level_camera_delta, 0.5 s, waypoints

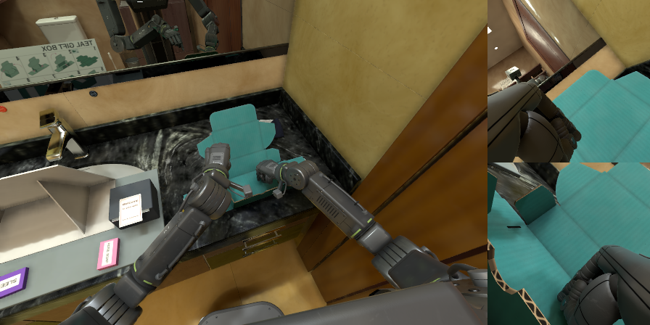R 57 626 429, -21 97 13, -65 -24 72, 0, tips 18 37 67, 14 42 105, 5 36 63, -9 34 56, -18 32 50. L -48 465 396, 7 81 59, 3 59 -81, 0, tips 18 -37 68, 15 -38 104, 5 -37 62, -8 -34 56, -19 -32 50. Base. Head -10 51. Camera 638, 0 78 63, 100 0 0

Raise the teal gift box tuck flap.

R500510500499500499500t500500500i498512502m500500500r501500501l500500500 L470470590500500500500t501499500i500498500m500500500r500500500l500500500 B500500500
